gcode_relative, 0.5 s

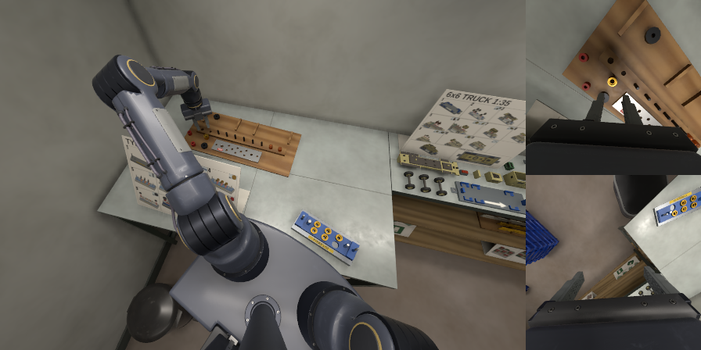R 331 -429 1158, 1 0 -100, 29 96 0, 110. L 387 610 884, 0 -1 -100, 81 -58 0, 33. Base. Head 35 61. Camera 25 38 1576, 39 27 -88, 57 -82 0

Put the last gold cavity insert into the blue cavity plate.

T1 G91 G1 X-0.3 Y0.2 Z0.2
T2 G91 G1 X0.2 Y10.3 Z-14.2 A0.1 B0.1 C0.1 S32.5
